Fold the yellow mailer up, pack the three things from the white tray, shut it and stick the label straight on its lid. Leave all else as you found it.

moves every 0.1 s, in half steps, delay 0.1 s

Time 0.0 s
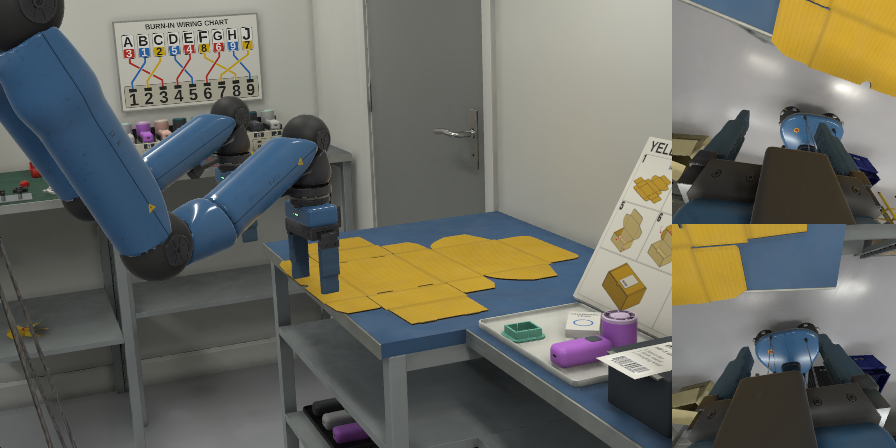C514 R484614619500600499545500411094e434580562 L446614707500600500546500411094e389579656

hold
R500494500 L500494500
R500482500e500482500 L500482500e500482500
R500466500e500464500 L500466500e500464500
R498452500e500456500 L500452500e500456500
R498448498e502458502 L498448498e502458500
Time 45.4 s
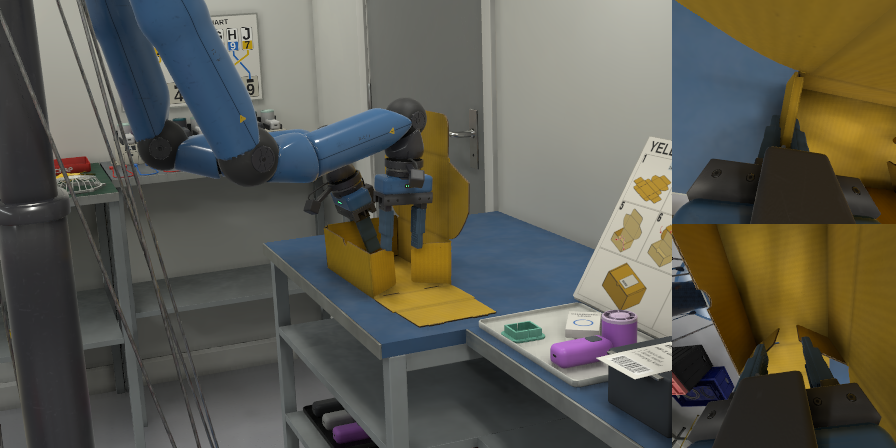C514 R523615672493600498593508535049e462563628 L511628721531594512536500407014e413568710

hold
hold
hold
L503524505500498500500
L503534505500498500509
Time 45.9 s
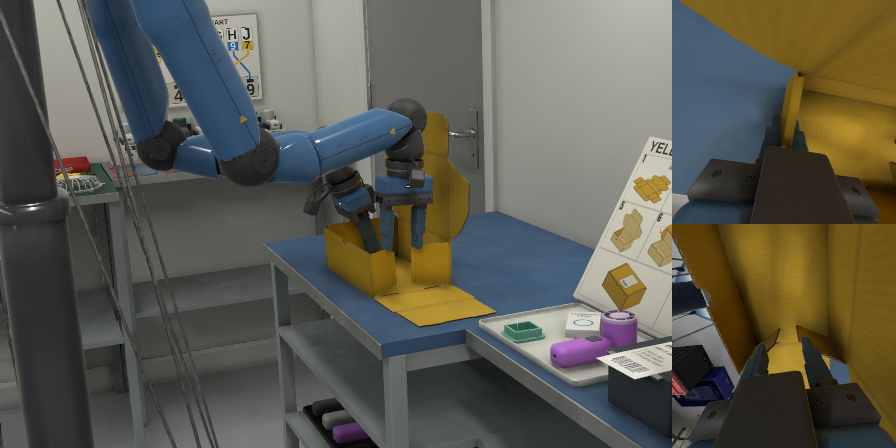C514 R523615672492600498593508535049e462563628 L511628721532594512536500407013e413568710

L503542507
L503550507
L503548507
L503538507500498502510
L503536507
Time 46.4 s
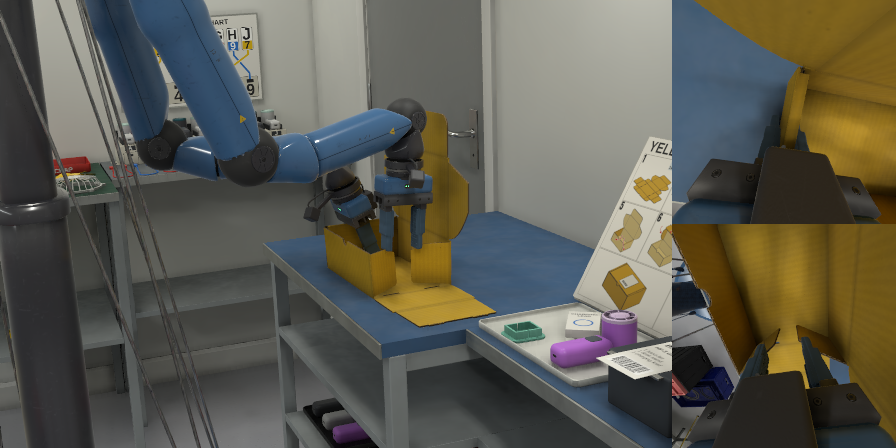C514 R522615672493600498593508535048e462563628 L511631721532594512536500407021e414568710

L505536507
hold
hold
L507536507503498496491
hold
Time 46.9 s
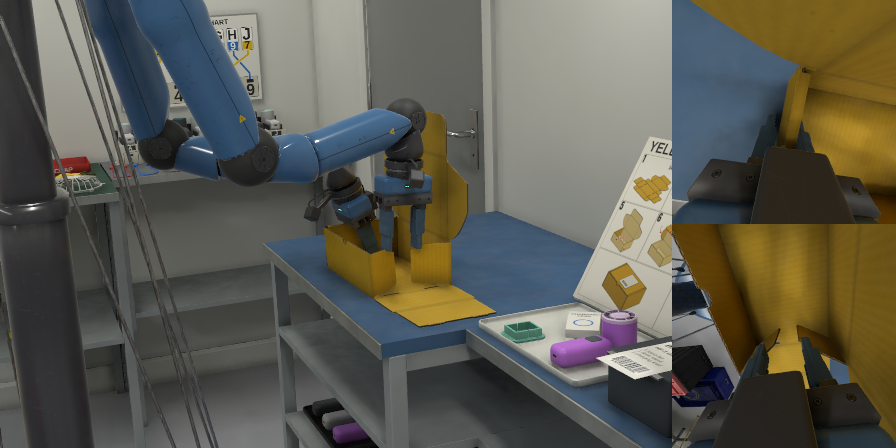C514 R522615672492600498593508535048e462563629 L510631721530595512536500407024e415568711

hold
hold
hold
L505534507500500498511
L505532507
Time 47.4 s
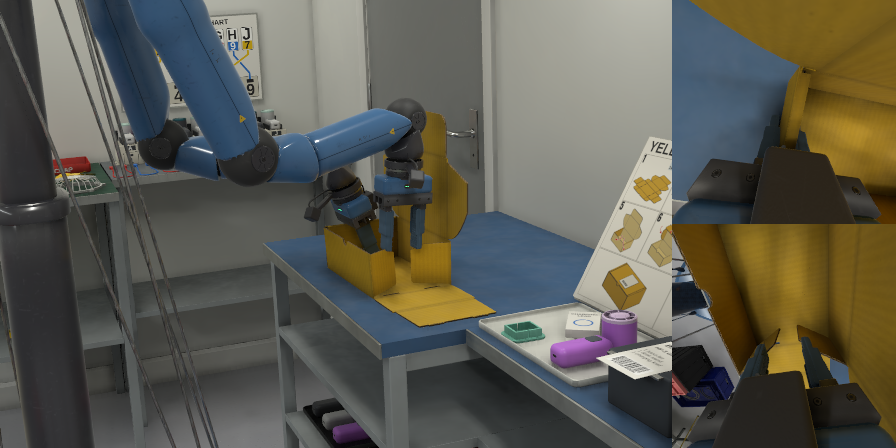C514 R522615672492600498593508535048e462563629 L511631721531594512536500407015e415568710

L507526507503498496500
L507518507
L507512507
L507512505
L505512505
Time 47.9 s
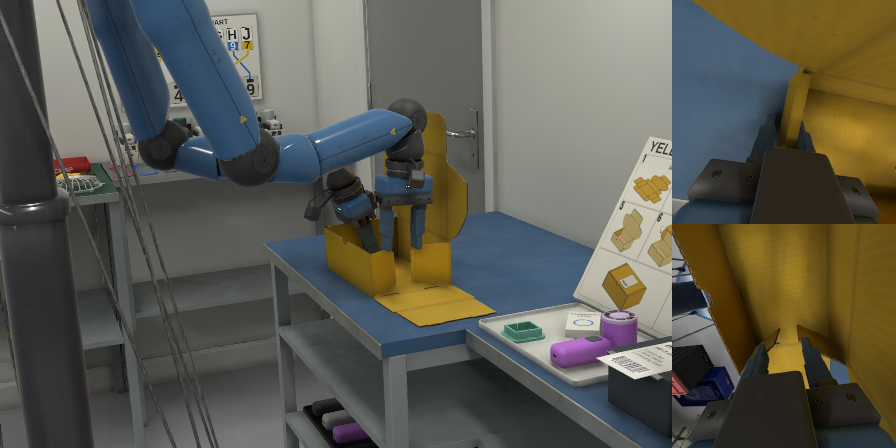C514 R522615672492600498593508535048e462563628 L510631721531594512537500407026e414568710

hold
hold
hold
R501500492 L508516501500502500486
R504478486498504500493 L510518500
R520470463505530491500
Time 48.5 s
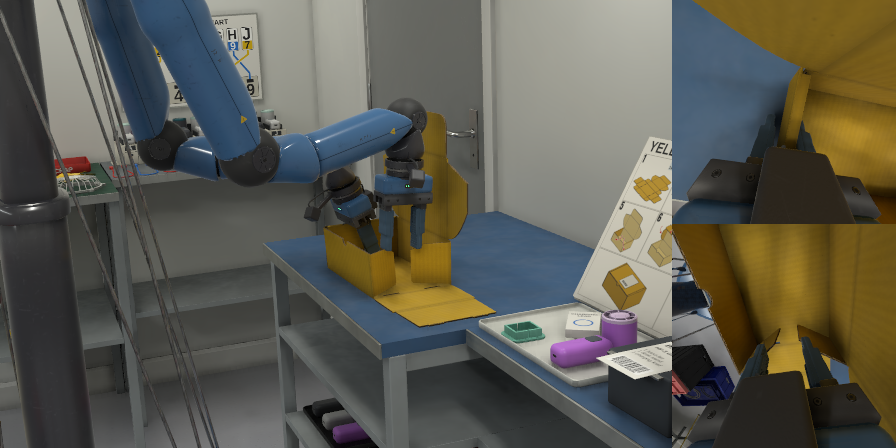C514 R522615672492600498593509535050e462563628 L511631721531594513536500407026e414568710

R536472435511558479460
R540486421509568481460
R541498419508570487460
R541512419505570493462
R537524419505570497500 L506516503500500498497
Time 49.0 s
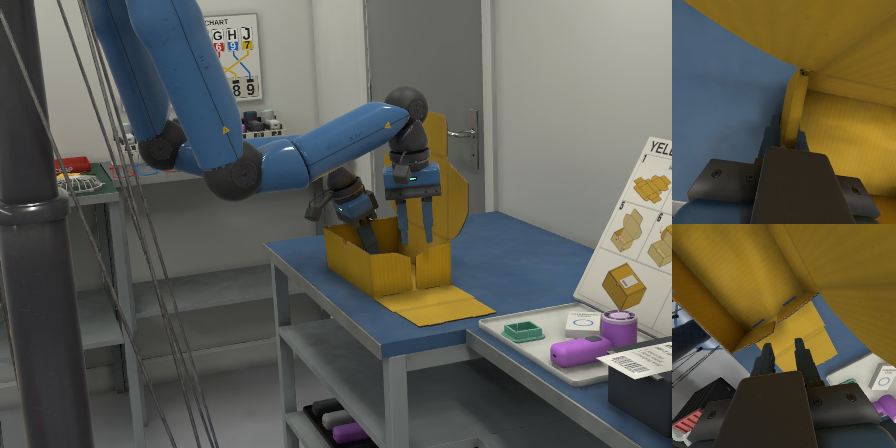C514 R530609652507600505598494480016e455567617 L511631721531594512536500407014e414568710

R537532419502570500500
R534538420501568504500
R532544424501566506500
R529552430499566508500
R530558434498564512500
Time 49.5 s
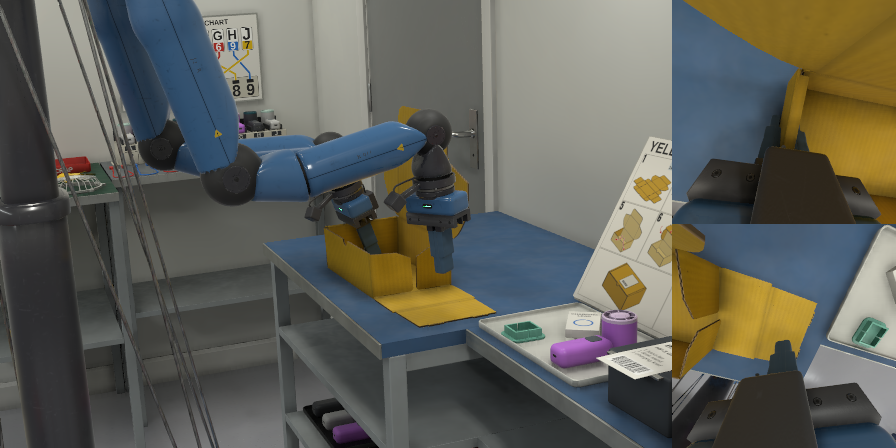C514 R538617632507600503570497428000e456567614 L511631721531594512536500407014e414568710

R527558439498558516500
R516538464498536510500
hold
R502502500
hold
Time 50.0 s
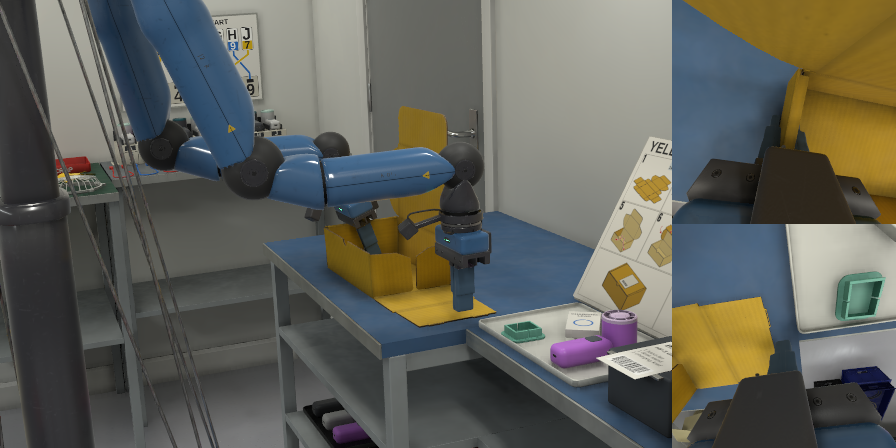C514 R543628620499600501535501406000e464564612 L511631721531594512536500407014e414568710

hold
hold
hold
R506520503
R506534503500502500500
R503534505
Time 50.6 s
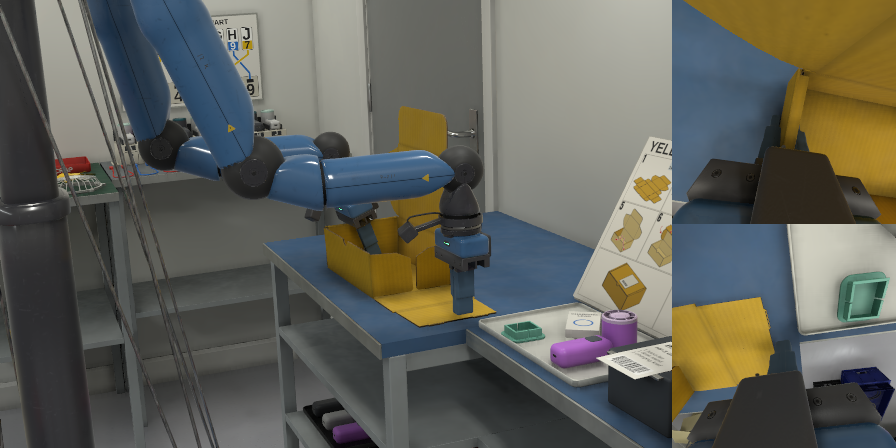C514 R543630620500600500535500406000e464564612 L511631721531594512536500407014e414568710

R501528508
R500518514
R498508516
R498508516
R500508512
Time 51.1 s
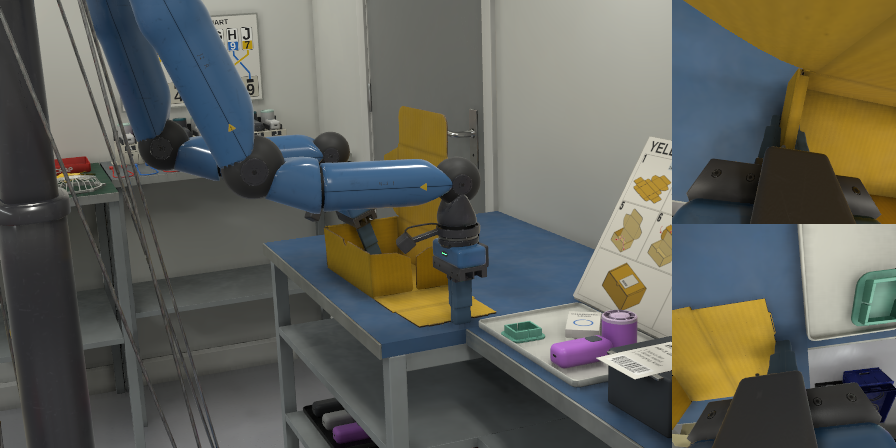C514 R542634622500600500535500406000e464564612 L511631721531594512536500407014e414568710

R500502512507500505500
R500496512517500507500
R500488514529500510500
R500482516538500514500
R497478518542500517500
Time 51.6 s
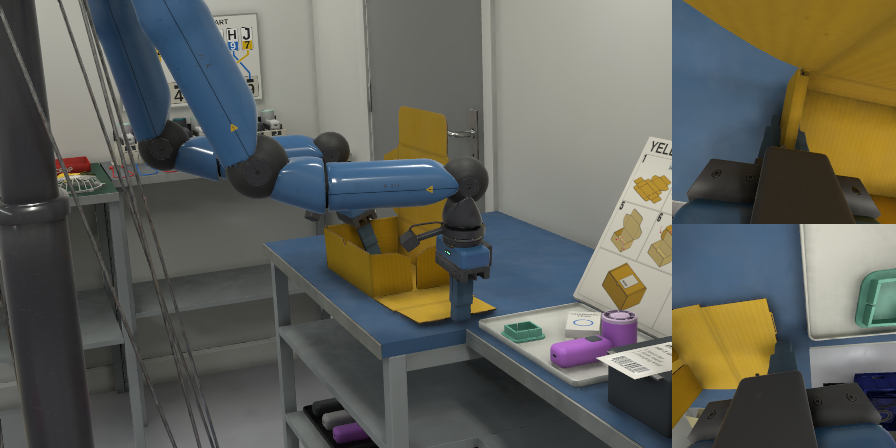C514 R542632623493598517534519408000e467563610 L511631721531594512536500407014e414568710

R494474523546500517500
R491472533550500520500
R487472543550498520500
R484476550544498517500
R486484552534500515500
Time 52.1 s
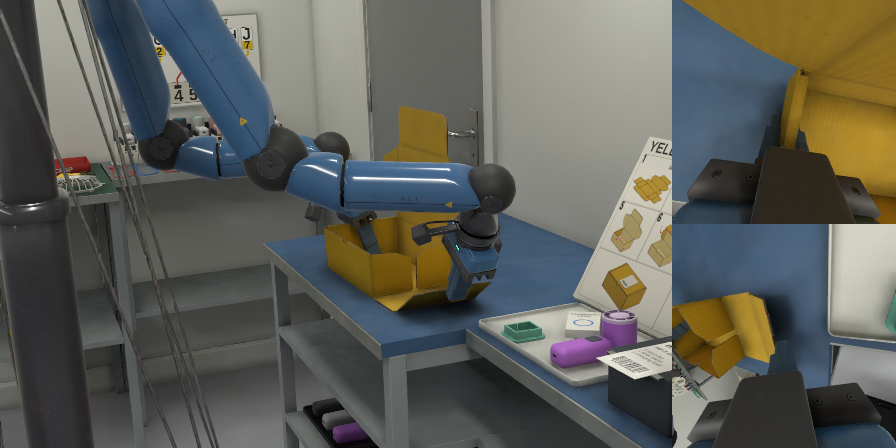C514 R540624628480582553529557423000e474560605 L511631721531594512536500407014e414568710

R489486545525500510500 L506516503
R488496539515500506500
R491518535498500500500
R491538529481500493500
R495548521460500486500
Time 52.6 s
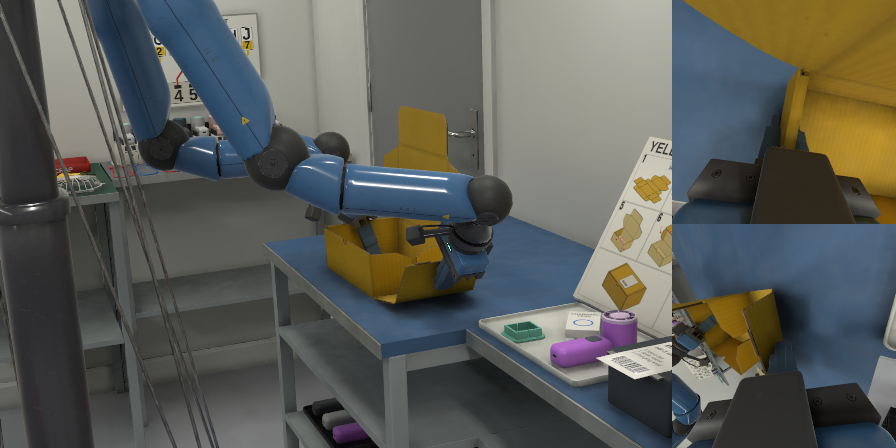C514 R536625639477577560527564428000e472561607 L511631721531594512536500407014e414568710

R498550516444500479500
R498542512444500479500
R501530508452500483500
R503516509470500487500
R500508512487500494500
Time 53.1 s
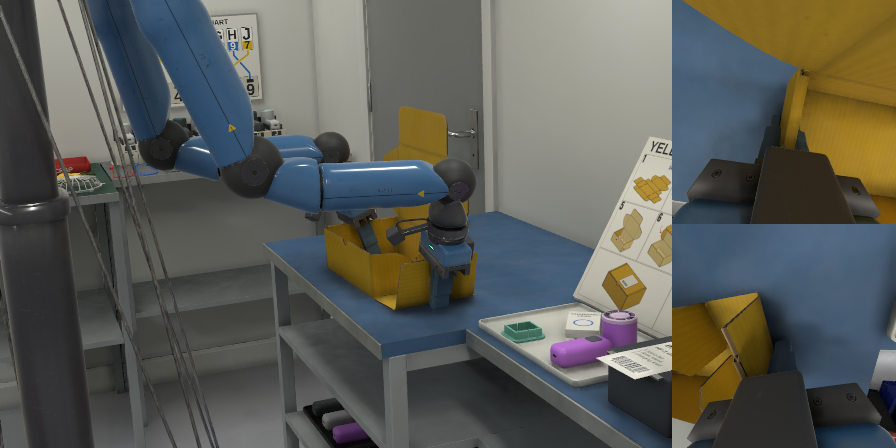C514 R535633641492597521534522408000e463564614 L511631721531594512536500407014e414568710

R500502512
R500498510
R500492510504500503500
R500488510510500503500
R500484510516500504500
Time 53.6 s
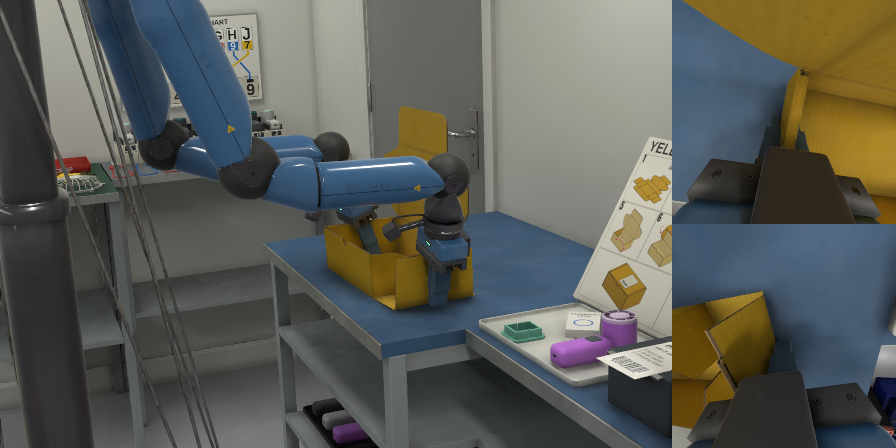C514 R535632642491597522533523409000e462565614 L511631721531594512536500407014e414568710

R500480512521498507500
R500478516529500510500
R497474522536500514500
R496472528539502512500
R493472531539504508516
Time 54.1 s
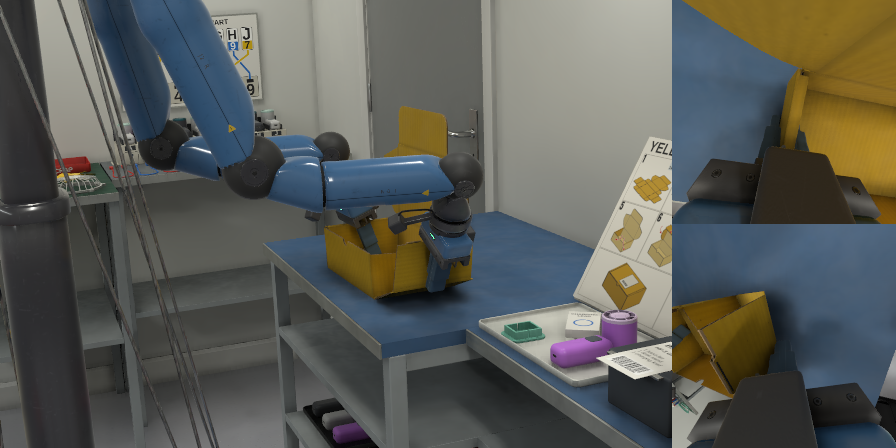C514 R534624645483587547530550419000e465564611 L511631721531594512536500407014e414568710

R493470535538506504500
R490470537534508503536
R493470531528508502500
R496470524522506501538
R497470520518506501500
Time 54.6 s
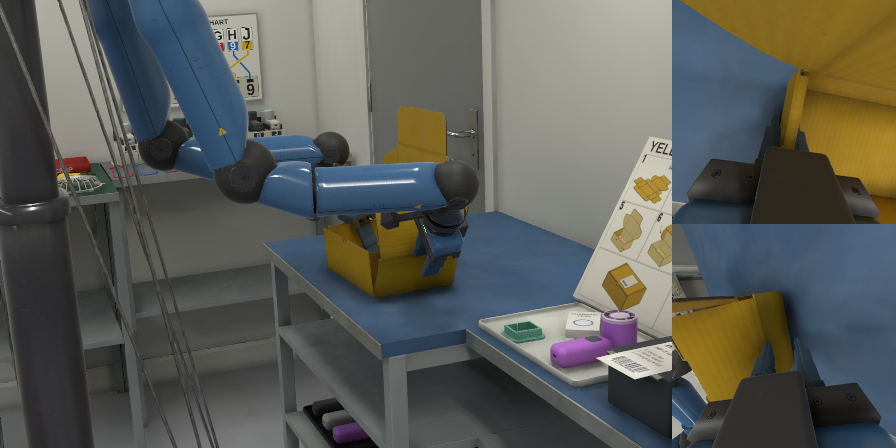C514 R531615653485569571524572435045e461565609 L511631721531594512536500407014e414568711

R494472523516504502513
R491480533514504502500
R489490543508504501500
R487500545496502497500
R489508543485500494500
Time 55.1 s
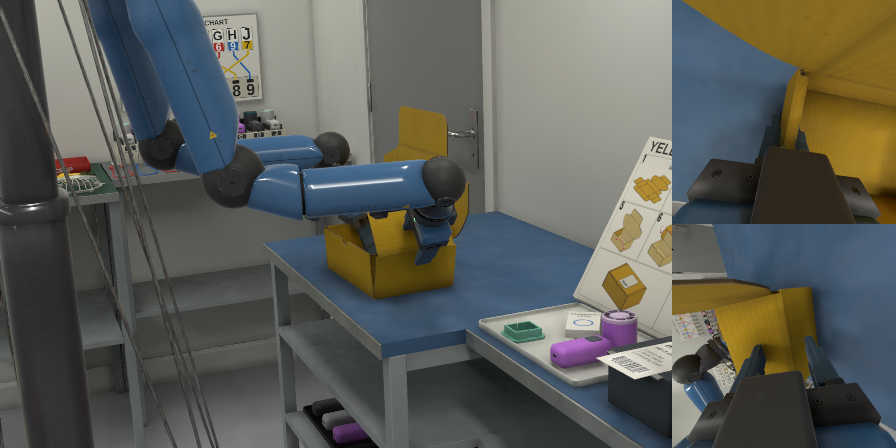C514 R528610662488564576522577439058e455567611 L511631721531594512536500407014e414568710

R490516539473500490500
R493520533467500489500
R497516520479500493500
R501508508
hold
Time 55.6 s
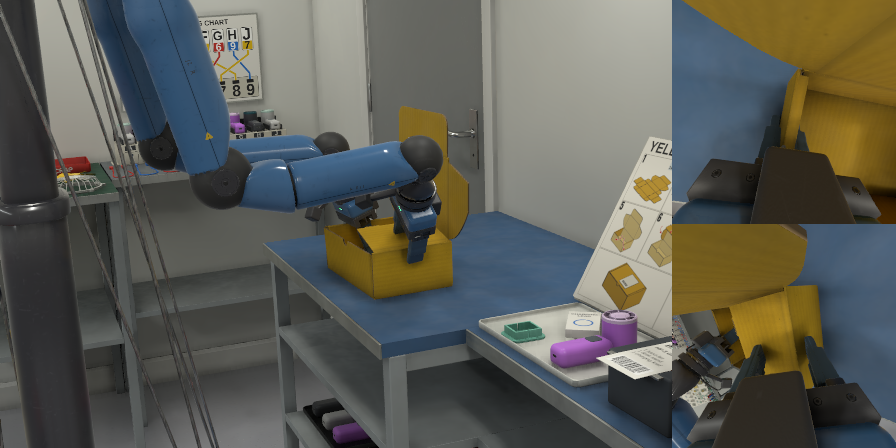C514 R525613669494578562527562426058e452568613 L511631721531594512536500407014e414568710

hold
hold
R498518512475498494507
R497532520453498487497
R497536518459498488500
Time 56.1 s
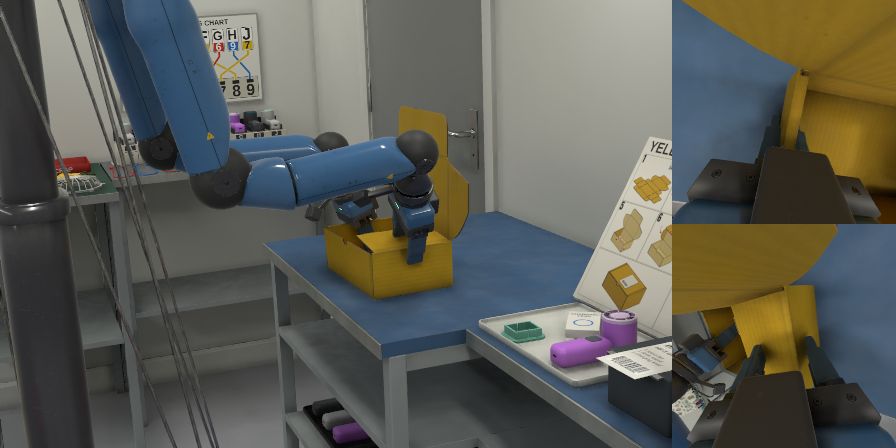C514 R525616670498588547530545416059e451567615 L511631721531594512536500407014e414568710

R500540514475500492484
R507544509481500491500
R516538502479500489469
R521530497477500488500
R523524495478502486500
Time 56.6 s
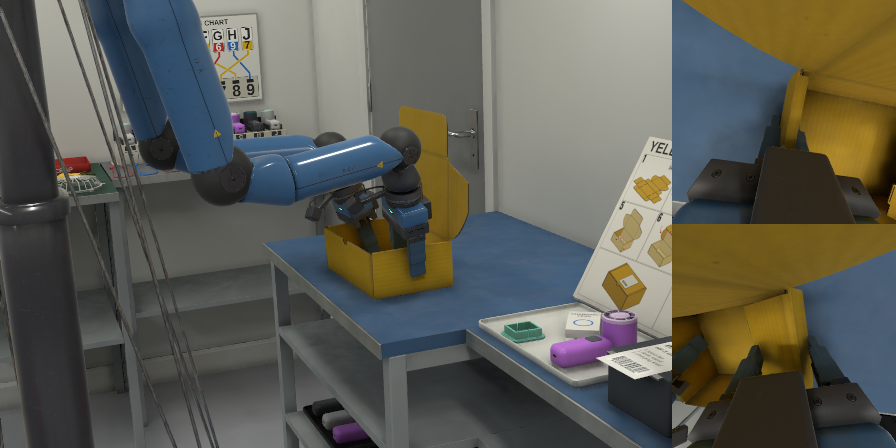C514 R526624671507597525534521408063e452567619 L511631721531594512536500407014e414568710

R523528495478502474500
R523530497479502464460
R518524503490502470464
R514520502501500482500
R515520496502500490500
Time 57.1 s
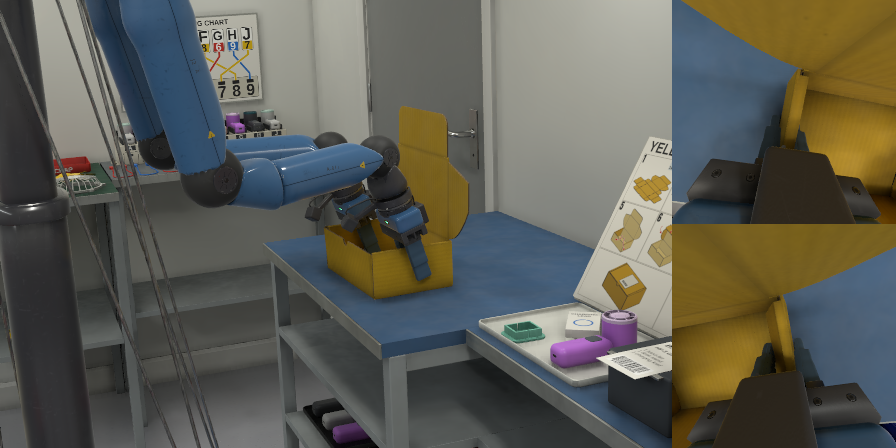C514 R530627668529595511535501406029e448568619 L511631721531594512536500407014e414568710

R513520492
hold
hold
hold
hold
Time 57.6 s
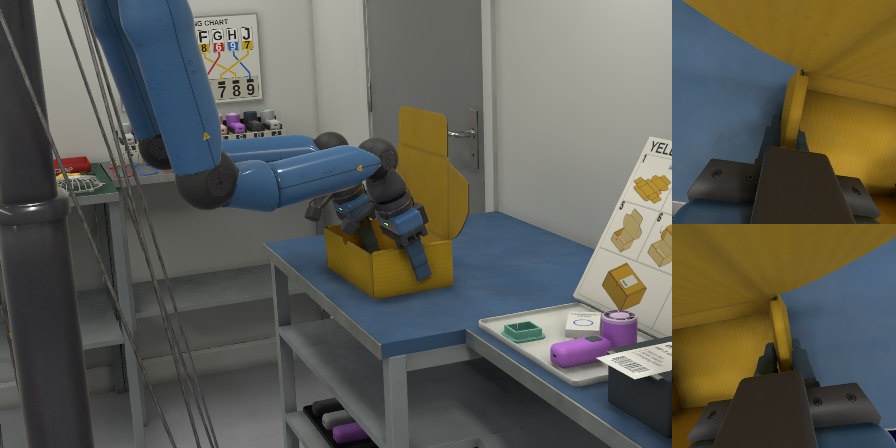C514 R530627668530594514535503407023e446568617 L511631721531594512536500407014e414568710

hold
hold
hold
hold
R510520502
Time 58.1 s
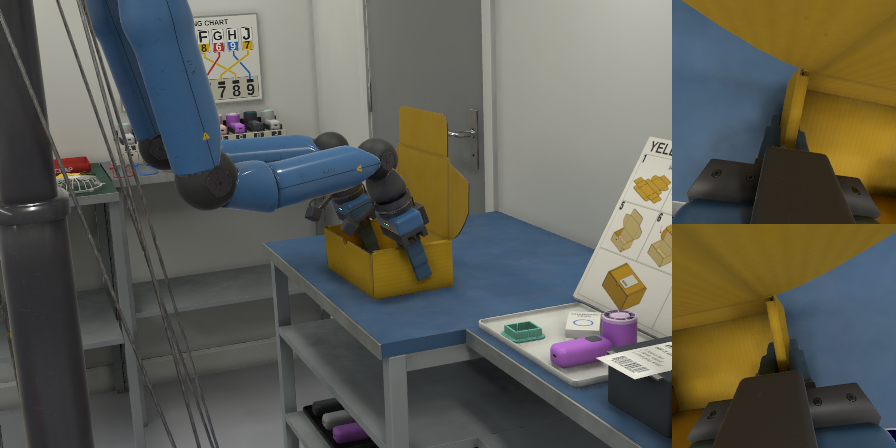C514 R531627667531594513535502406017e446568617 L511631721531594512536500407014e414568710

hold
hold
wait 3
R510518502
R510516502498500500500
R510516502504500501500
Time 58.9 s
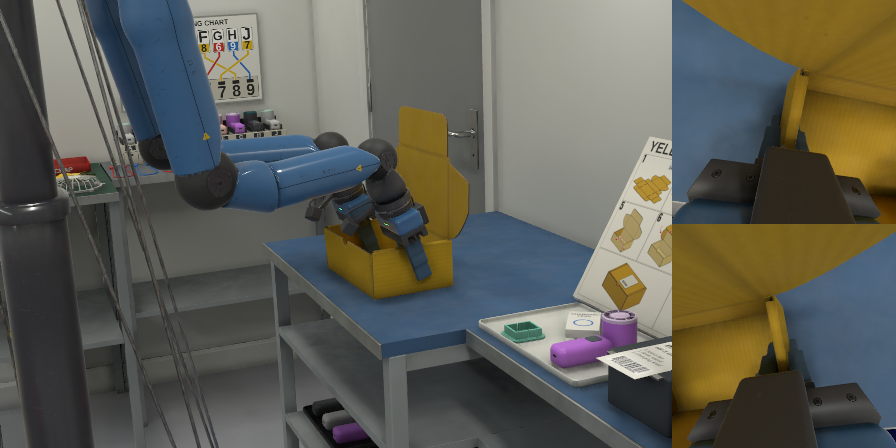C514 R531627667531594513535501406016e446568617 L511631721531594512536500407014e414568710

R510514502510500503500
R510514503514500504500
R510514503515500506500
hold
hold
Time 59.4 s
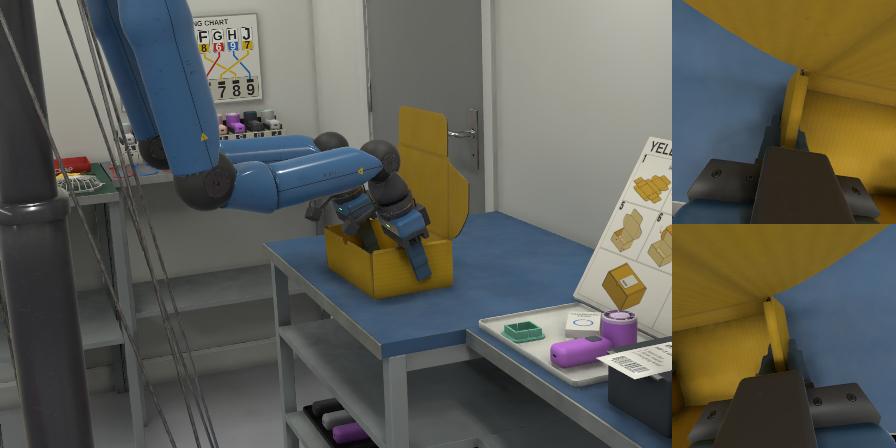C514 R531627667529594519535508406015e446569616 L511631721531594512536500407014e414568710

R510516502502500502500
R510514502494500499500
R510514503492500497500
R510514503490500497500
hold
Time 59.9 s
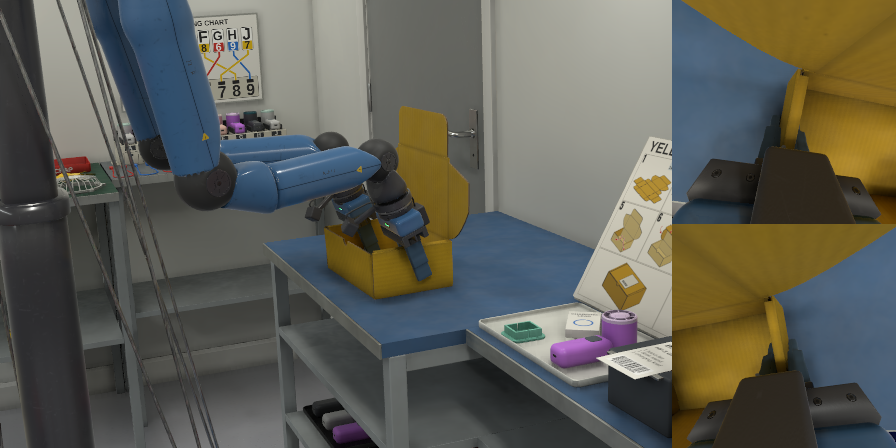C514 R531627667531594513535501406015e446568617 L511631721531594512536500407014e414568710

hold
R507528505498500500500
R507540505498500500509
R507550505
R506554503498500502507
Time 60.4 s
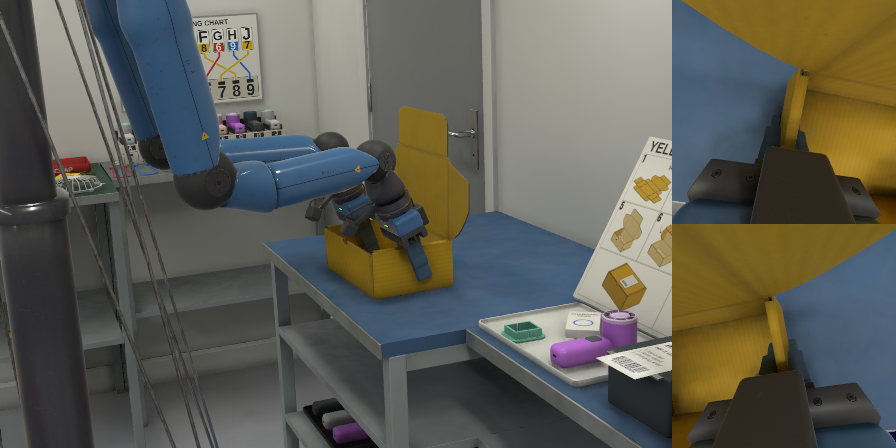C514 R531628667533594512534500406015e446568617 L511631721531594512536500407014e415568710

R503550505501500504490
R505538505
R505538507500500500503
R505538507502500500513 L506516501500500498512
R505534507
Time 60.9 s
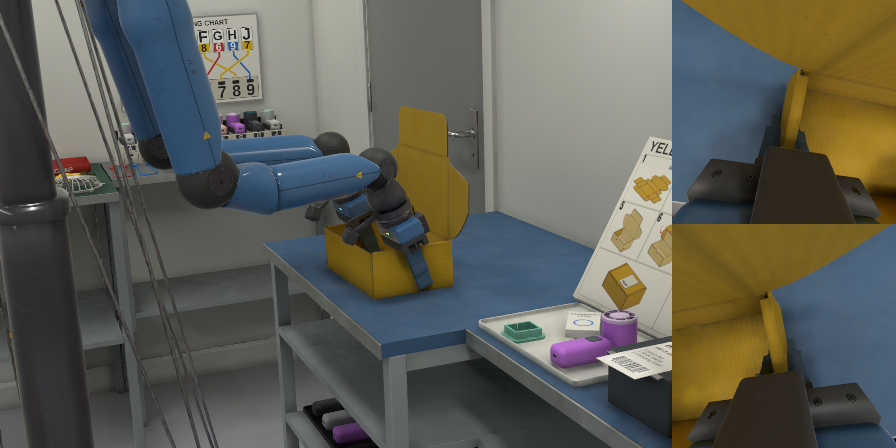C514 R531631667532594512535500406020e447568617 L511631721531594512536500407014e415568711

R505528505500500500500
R507520505
R507512505
R509510505
hold
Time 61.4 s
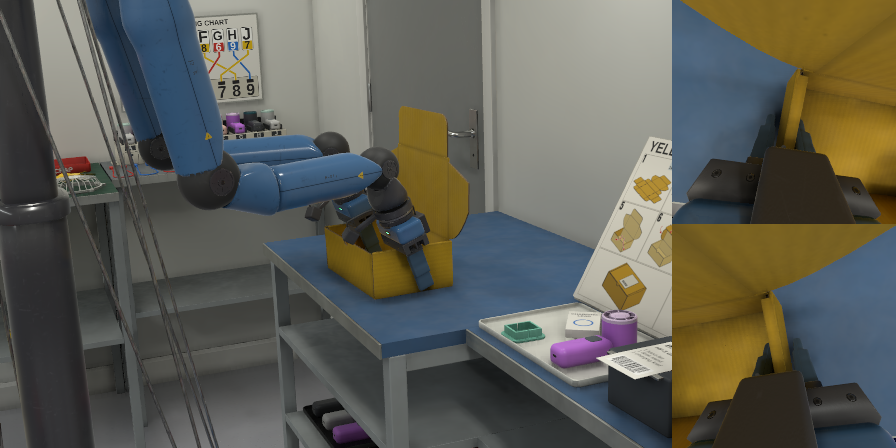C514 R531631667530595512535500406027e447568617 L511631721531594512536500407026e414568711

hold
hold
hold
R505500505500502500506 L508502503500500500506
R506482503 L510484503500502500500
R500448500 L504448501
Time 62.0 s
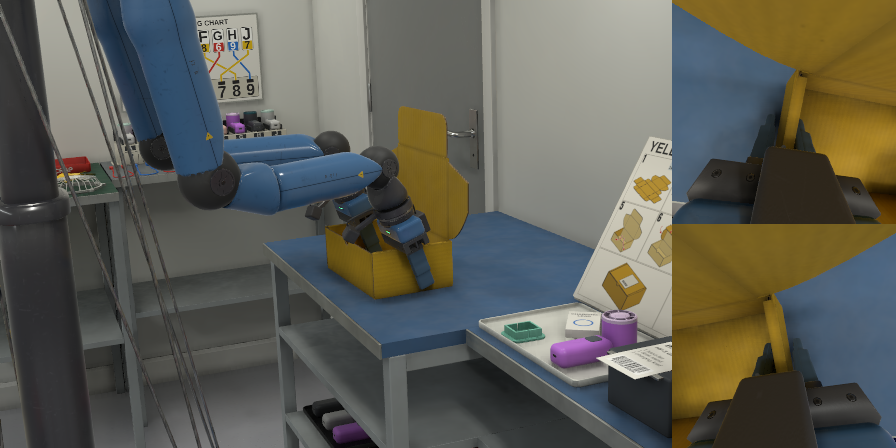C514 R532629668531594512534500406027e447568617 L512630721531594511535500406030e414568711

R488418496 L488416496502500498500
R479404493 L477404492
R476406484500500498510 L470406497500502500500
R483422453500504498500 L454420525502520500500
R494442420500508500510 L433440556504540503500
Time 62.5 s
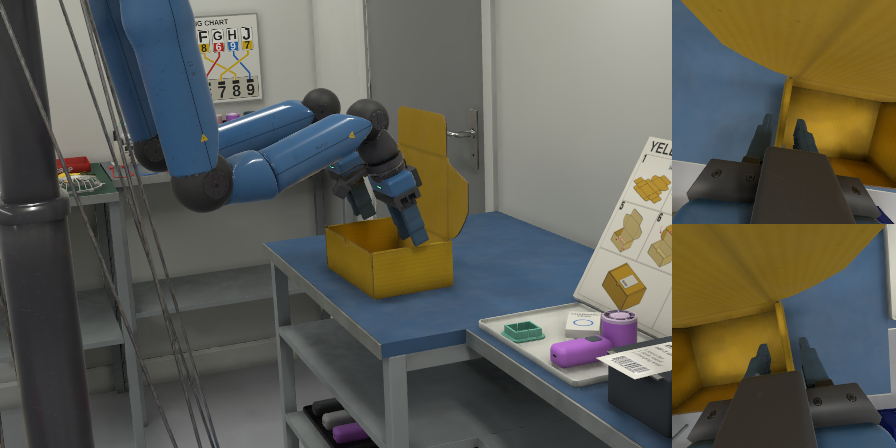C514 R528608665533594512534500406043e444569616 L507607720533594511532500405032e411568710

R509458404498512502500 L420452571504548503500
R521468402495516503510 L416456574504548503500
R530474399495516507500 L412460573506546501500
R538476397497518510511 L410462573506544499500
R542480395497518510500 L408464573508544499500
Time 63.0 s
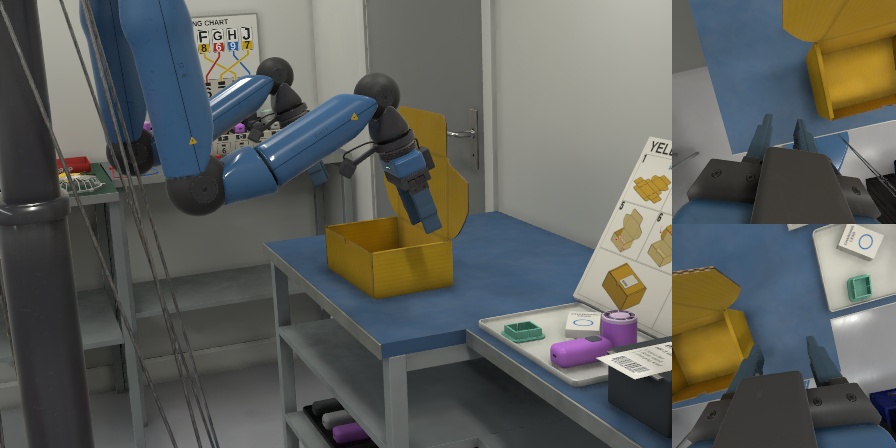C514 R534597636529595505520499402074e444569612 L482593742535594499485505401032e396570710

R544480397496516512510 L410464573510542498503
R544480397496516512500 L410464573511542494500
R542480395498514514510 L417466568511538492500
R542480397500512516500 L447480542509524495500
R539480405500512516500 L481494515
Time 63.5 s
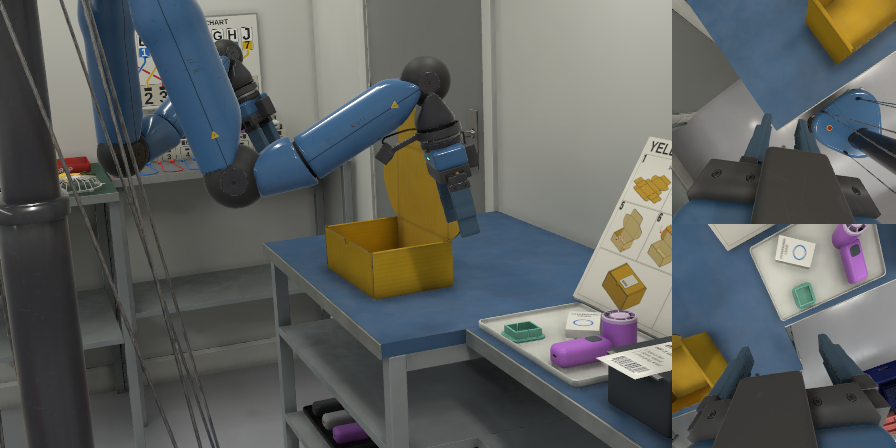C514 R544592610519598501508500400094e457567610 L462584758539592495455515412035e394570708

R524488439498508510500
R508496477
hold
hold
hold
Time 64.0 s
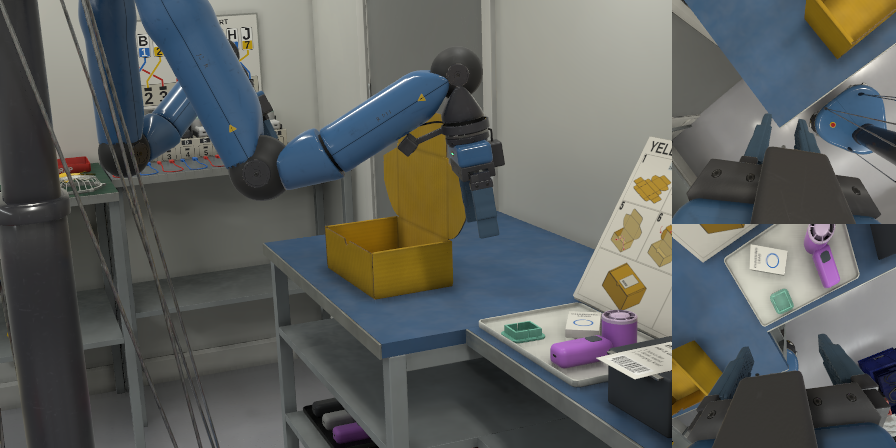C514 R548590600513599500503500400094e467563606 L461584759539592496453516413035e394570708

hold
hold
hold
hold
L498500500
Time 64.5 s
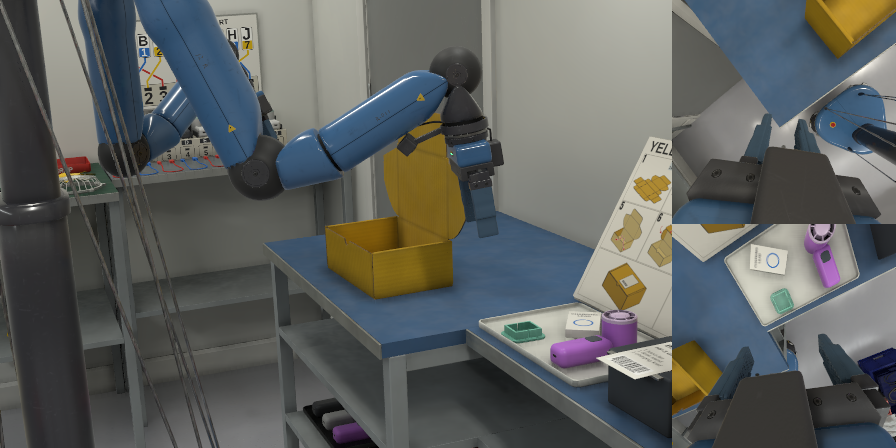C514 R548590600514599500503499400094e467563606 L461584759539592496453516413035e394570708

R498498502 L494498501
R496498499 L493498503
L496498501
R500500500
hold
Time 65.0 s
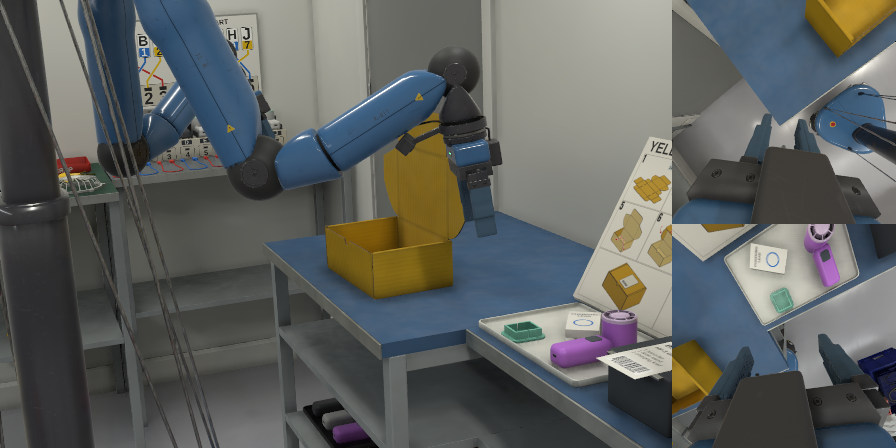C514 R548589600514599500503499400094e466563606 L460584759539592496453516413035e394570708

hold
B500498500
B501490500
L500500498 B503477500
B504464501
B505455501
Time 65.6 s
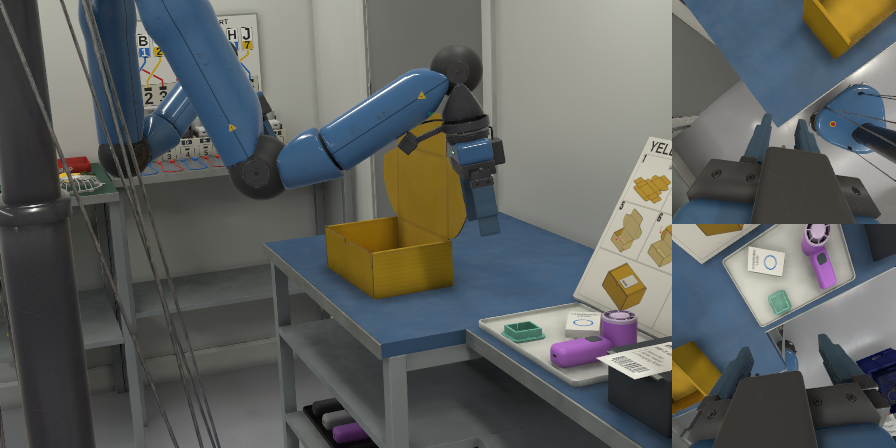C514 R549588597514599499503499400094e469563602 L461584757539592495453515413035e396570703

B505452500
B505456500
B504464501
B503476501
hold
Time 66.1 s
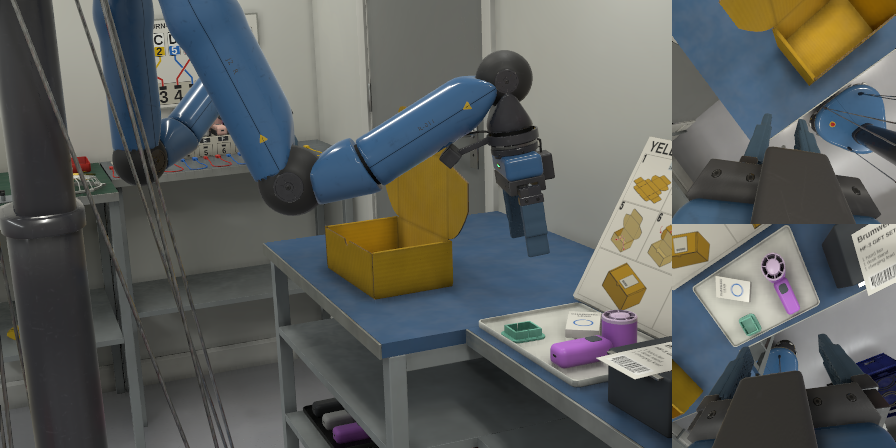C514 R562590573513599501504500400094e480563580 L474584732538592496453516413035e407570682

hold
hold
hold
hold
hold
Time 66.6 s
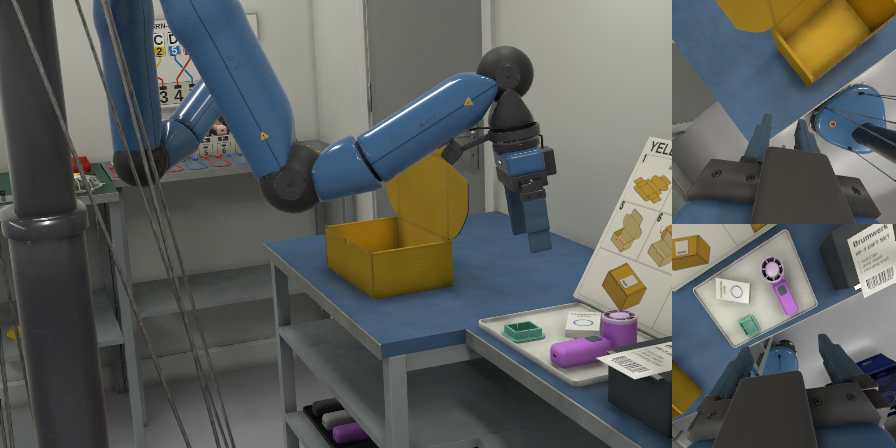C514 R562589574514599500504499400094e481563579 L473584733539592495453515413035e408570680

hold
hold
hold
hold
R521520523500466502494
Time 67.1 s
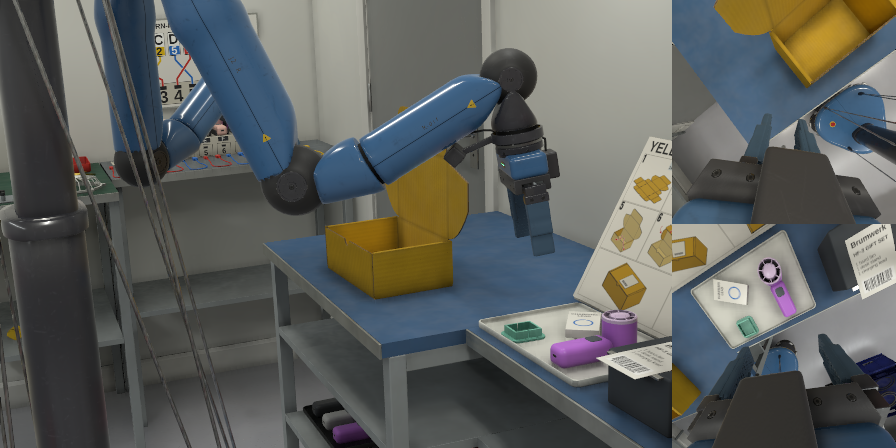C514 R562589573514599500504499400094e481563578 L474584732539592496453516413035e408570680

R544544541499430504488
R553552549500420502500
R555550553502418500492
R552548555502418500500
R550546554502418498494
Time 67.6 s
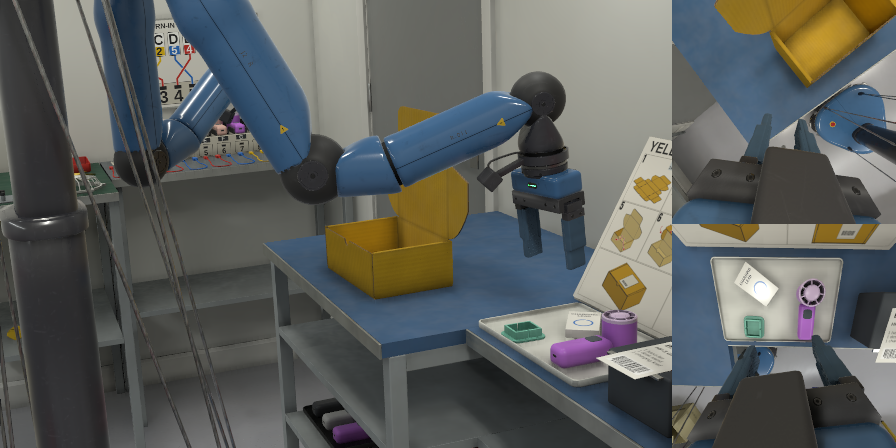C514 R573600583509599507557501418076e489560580 L474584732539592496453516413035e408570680

R551546552503418494500
R547544548505424495500
R528526529503454496500
R511508510
R502500502500498498500
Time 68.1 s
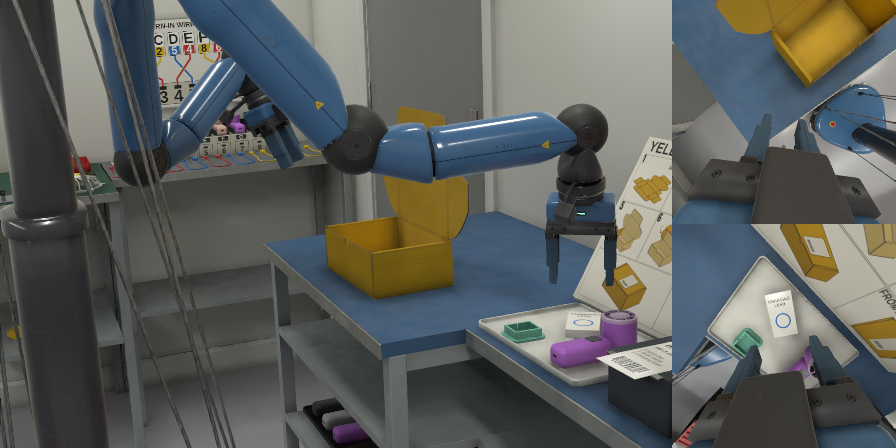C514 R585612595504599514596500472070e502551583 L474584732539592496453516413035e408570680

hold
hold
hold
hold
hold
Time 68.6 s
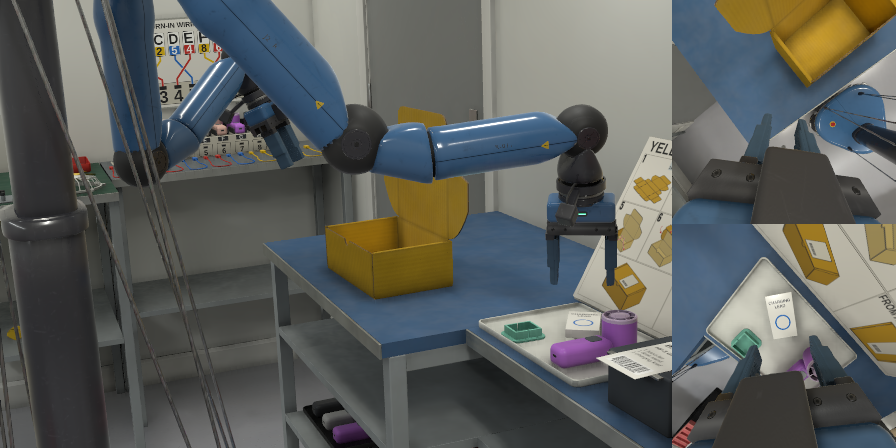C514 R585611596505599515596500472070e502551583 L474584732539592496453516413035e408570680

hold
R500498498
hold
hold
hold
